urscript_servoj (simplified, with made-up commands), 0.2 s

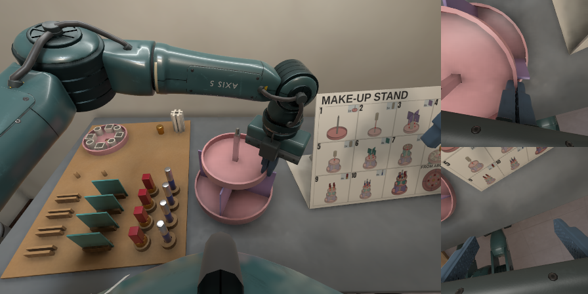R joints 137 80 -102 121 -64 115 -125, 302 -351 319, -1 -1 -100, -16 -99 1, 110. L joints 100 -5 -100 83 -79 81 -127, 397 -108 143, 1 1 -100, -54 -84 -1, 2. Torso joints 318. Base. Camera 111 0 498, 71 0 -70, 0 -100 0
right: servoj([2.3943, 1.3903, -1.7825, 2.1101, -1.1133, 2.0113, -2.1799])
right: rq_move(0)
left: servoj([1.7521, -0.0833, -1.7447, 1.4410, -1.3706, 1.4205, -2.2210])
left: rq_move(251)
set_torso([0.318])
set_base([0.000, 0.000, 0.0000])

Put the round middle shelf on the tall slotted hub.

left: servoj([1.7504, -0.0765, -1.7427, 1.4482, -1.3732, 1.4133, -2.2199])
left: rq_move(207)
set_base([0.000, 0.000, -0.0001])
